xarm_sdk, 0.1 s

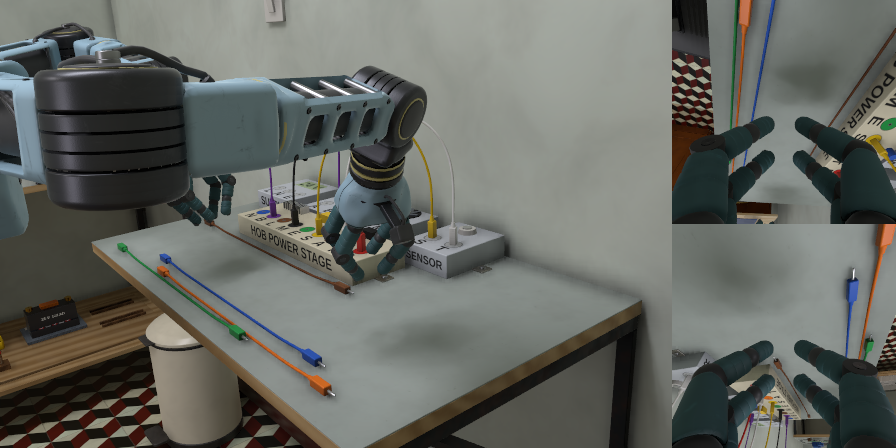R 450 -342 912, 15 41 -90, -96 28 -4, 18, tips 18 -17 131, 19 17 131, -19 17 131, -19 -17 131. L 395 -4 915, 12 -29 -95, 96 27 4, 17, tips 19 17 131, 19 -16 130, -19 -17 131, -19 17 131. Base. Camera -4 -941 1199, 54 78 -30, 81 -58 -7
right.set_servo_cartesian([449.5, -342.4, 912.0, -177.7, 25.6, -105.3])
right.set_gripper_position(136)
right.move_thumb(18.5, -17.0, 131.0)
right.move_index(18.6, 17.1, 131.1)
right.move_middle(-18.6, 16.9, 131.2)
right.move_ring(-18.6, -16.9, 131.2)
left.set_servo_cartesian([395.5, -3.9, 914.8, 177.8, 18.0, 104.7])
left.set_gripper_position(132)
left.move_thumb(18.5, 17.3, 130.6)
left.move_index(18.6, -16.3, 130.5)
left.move_middle(-18.6, -16.8, 130.7)
left.move_ring(-18.6, 16.7, 130.7)
base.move(0.0, 0.0, 0.0)

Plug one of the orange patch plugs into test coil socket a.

right.set_servo_cartesian([382.0, -361.0, 900.0, -178.6, 22.9, -96.1])
right.set_gripper_position(138)
right.move_thumb(18.4, -17.2, 131.5)
right.move_index(18.6, 17.4, 131.4)
right.move_middle(-18.6, 17.3, 131.3)
right.move_ring(-18.6, -17.2, 131.5)
left.set_servo_cartesian([359.1, 26.3, 902.1, 178.9, 11.3, 96.0])
left.set_gripper_position(135)
left.move_thumb(18.5, 17.3, 130.4)
left.move_index(18.6, -16.8, 130.6)
left.move_middle(-18.6, -17.3, 130.9)
left.move_ring(-18.6, 17.2, 130.9)
base.move(-0.1, 0.0, 0.0)
